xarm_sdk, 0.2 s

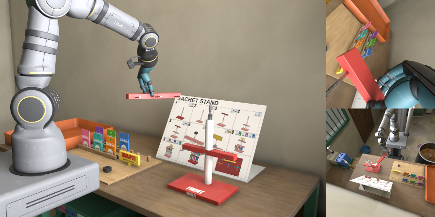R 477 -14 319, 22 -23 -95, 46 88 -10, 21, tips 13 21 105, 18 54 106, 3 55 105. Base. Camera -361 -738 481, 77 61 -19, 62 -78 1
arm.set_servo_cartesian([476.5, -13.8, 319.0, -173.7, 17.6, 154.4])
arm.set_gripper_position(220)
arm.move_thumb(12.5, 21.1, 104.6)
arm.move_index(18.1, 54.2, 105.8)
arm.move_middle(3.2, 55.0, 105.3)
base.move(0.0, 0.0, 0.0)

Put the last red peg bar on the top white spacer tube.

arm.set_servo_cartesian([497.0, -69.5, 337.6, -173.6, 17.7, 136.4])
arm.set_gripper_position(62)
arm.move_thumb(14.8, 40.3, 98.7)
arm.move_index(17.2, 40.3, 100.9)
arm.move_middle(3.4, 49.2, 103.2)
base.move(0.0, -0.1, 0.0)
